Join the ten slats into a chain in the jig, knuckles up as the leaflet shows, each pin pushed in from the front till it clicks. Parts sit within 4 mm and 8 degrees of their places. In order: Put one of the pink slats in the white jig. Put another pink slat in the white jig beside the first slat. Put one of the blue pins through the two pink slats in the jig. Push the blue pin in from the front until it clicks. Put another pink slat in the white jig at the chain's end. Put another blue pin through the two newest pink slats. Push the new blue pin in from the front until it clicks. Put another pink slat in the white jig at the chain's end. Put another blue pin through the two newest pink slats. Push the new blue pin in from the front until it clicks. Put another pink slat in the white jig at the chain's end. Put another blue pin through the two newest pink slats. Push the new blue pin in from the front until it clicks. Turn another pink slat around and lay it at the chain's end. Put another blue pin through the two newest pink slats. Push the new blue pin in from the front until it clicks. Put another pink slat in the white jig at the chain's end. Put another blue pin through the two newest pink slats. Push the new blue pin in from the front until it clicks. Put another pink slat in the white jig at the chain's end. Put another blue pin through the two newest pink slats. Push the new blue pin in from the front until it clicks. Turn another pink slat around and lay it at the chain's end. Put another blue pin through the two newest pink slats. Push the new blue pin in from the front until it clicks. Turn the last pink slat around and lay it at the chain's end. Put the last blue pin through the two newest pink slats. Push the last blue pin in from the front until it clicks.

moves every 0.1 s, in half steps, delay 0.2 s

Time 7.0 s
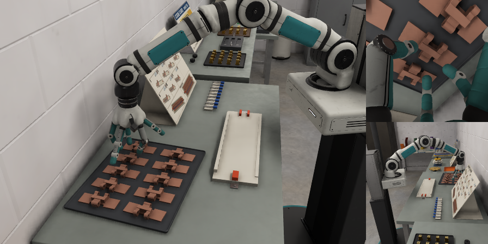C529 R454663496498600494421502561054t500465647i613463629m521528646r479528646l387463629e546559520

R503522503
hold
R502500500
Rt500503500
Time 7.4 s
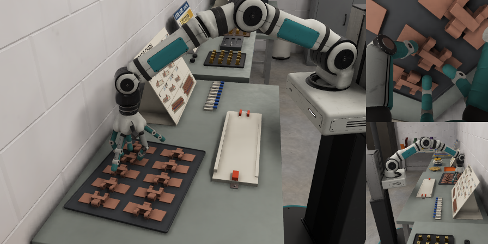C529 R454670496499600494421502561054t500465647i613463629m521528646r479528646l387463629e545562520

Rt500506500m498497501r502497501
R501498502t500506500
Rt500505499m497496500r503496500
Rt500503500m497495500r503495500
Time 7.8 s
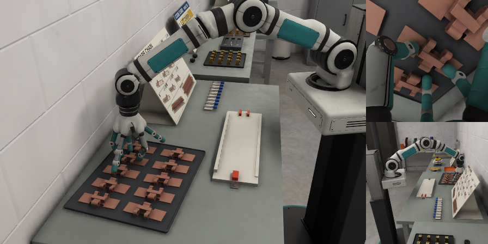C529 R454670496498600494421502561051t500468647i613463629m520528646r480528646l387463629e545562520

Rt500504499i499501501m498497499r502497499l501500501
Ri497501503l503501503
Rt500505498i495502504m497497498r502498499l504502504
Ri495502504m498496498l504502504
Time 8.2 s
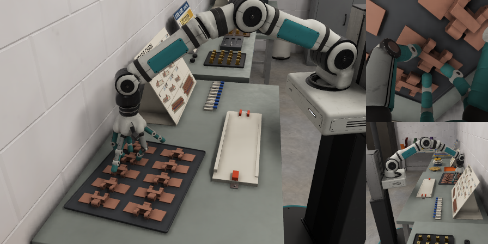C529 R454670496498600494421502561042t500472647i613463629m518525647r483523647l387463629e545562520

Ri496501503l503501503
Ri495502504
R501494502
R501482502
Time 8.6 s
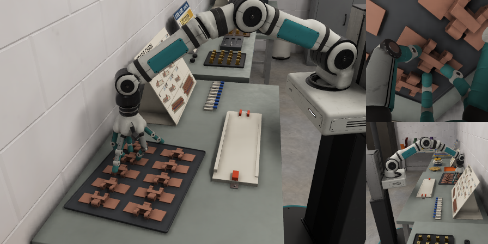C529 R454670496498600494421502561040t500473646i607465634m517525647r484522646l391465633e545562520

R501468502
R506458501i498500501m498495499l501500501
R515454500
R534462494499498498500
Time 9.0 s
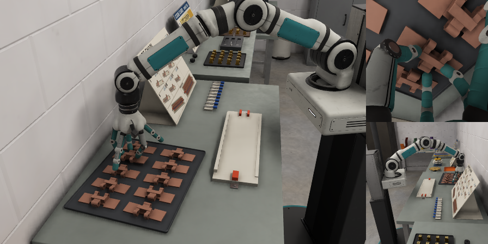C529 R454667496498600494421502561040t500474646i603467637m518525647r484522646l393465634e546561520

R559478488499498496500
R587490483499496496500
R608496480499494496500
R619498477498494493500
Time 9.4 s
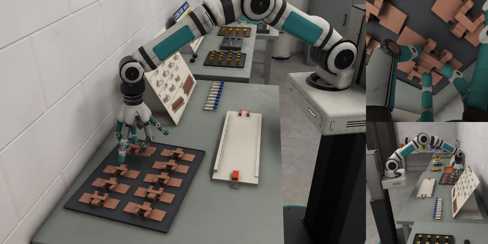C529 R461660494500600494420504560040t500474646i601467638m518525647r484522646l393465635e551552520

R624498476498494491500
R624498476498494491500
R624498476498494493500
R624498476498496493500
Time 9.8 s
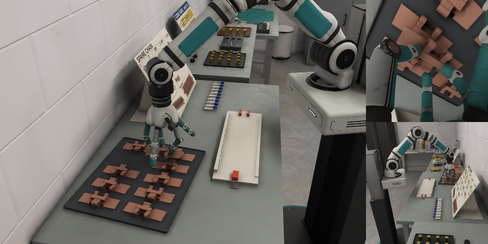C529 R485660489504600493418507557040t500474646i601467638m518525647r484522646l394465635e563538519

R622498475496496493500
R620498475496494493500
R615498478498494491500
R598498482498496493500
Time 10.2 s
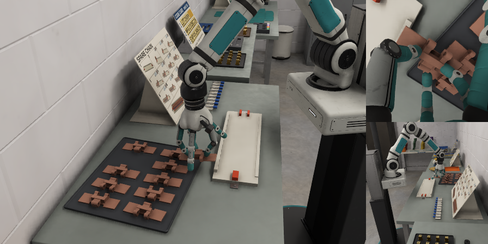C529 R512660483508599491416512554040t500474646i601467638m518525647r484522646l394465635e576528518

R576498486497496495500
R550498492
R533498494499498496500
R521498497
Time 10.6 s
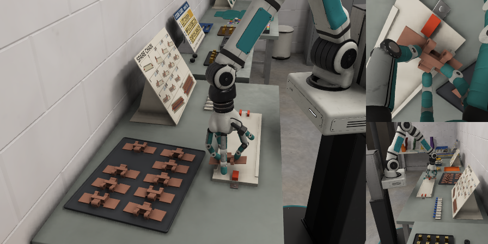C529 R532660478512599490415516550040t500474646i601467638m518525647r484522646l394465635e586523518

R515498500
hold
hold
hold
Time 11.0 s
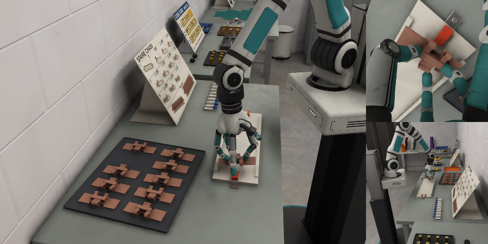C529 R538660477514598490415517550040t500474646i601467638m518525647r484522646l394465635e588522518

R501506502501502496500
R504514501501504494500m499494498
R502516500
R500512502
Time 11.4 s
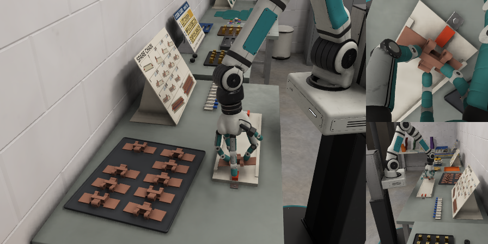C529 R538661477516598490416519550040t500474646i601467638m518525647r484522646l394465635e587522517

R499506504
R497502503
R500504502501500504500
R504508501502500509500
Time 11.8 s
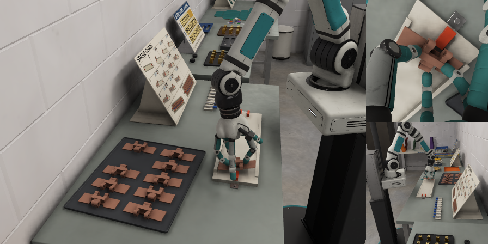C529 R538663477517598490416519551040t500473647i601467638m519524647r485521646l394465635e585524516

R506510501503500513500t500503499m497496498
R508510502504500517500
R506508501504500517500
R506508501502500515500
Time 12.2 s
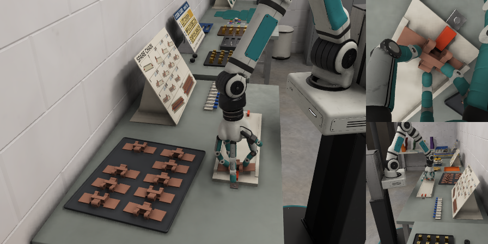C529 R538666477510599492415512552040t500473647i601467638m518524647r485521646l394465635e585524515

R504506501501500511500
R504504501500500506500
R502502500
R502500500t500503499m498496499
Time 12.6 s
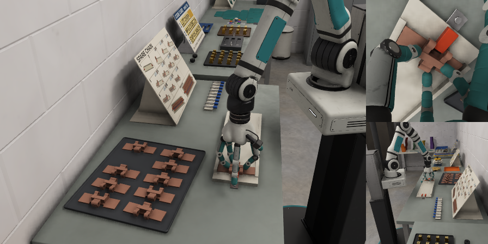C529 R538667477500600494414503552040t500473647i601467638m518525647r485521646l394465635e588523514

Rt500501500m499499500
Rt500499500m500501500
Rm501501500r499501500
Rt500499500
Rt500499500m501501500r499502500
Rt500497500m502503500r498503500
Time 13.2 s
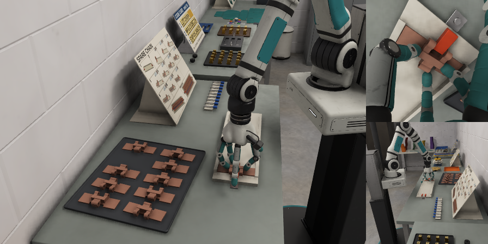C529 R538668477500600494414503552042t500472647i601467638m519526647r484522646l394465635e588523514

Rt500496500m503504500r498503500
Rm502503500
Rm501501500
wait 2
R502484500
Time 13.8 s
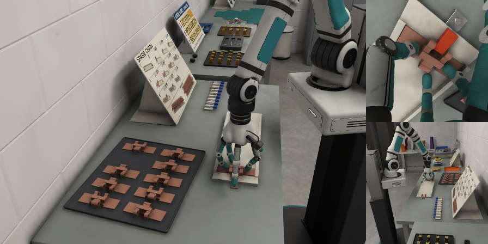C529 R538668477500600494414503552050t500468647i601467638m521529647r482525646l394465635e588523514

R500470502
R493464502i505498496m499499500l497499498
R481468503t500498500i508497494m500499500r498502501l496499496
R456478503500502500500i508498494r498503501l496499496
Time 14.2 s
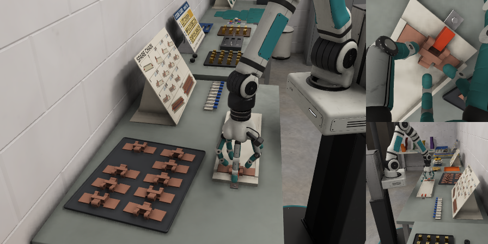C529 R538664477500600494414503552050t500467647i602467638m521529647r482525646l393465635e590521515

R431490503i506498495
R404498504500504500500i504499497r499502500
R387498504i503499497r499501500
R381498505500504502500
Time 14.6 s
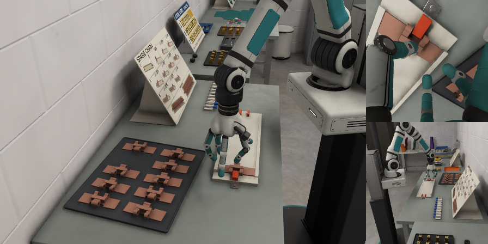C529 R527660477500600494415503553053t500466647i610464631m521528647r480528647l393465635e588522516

R379498506500504502500
R379500506500504502500
R381500507500504502500i502499498
R381498505501504502500i502499498
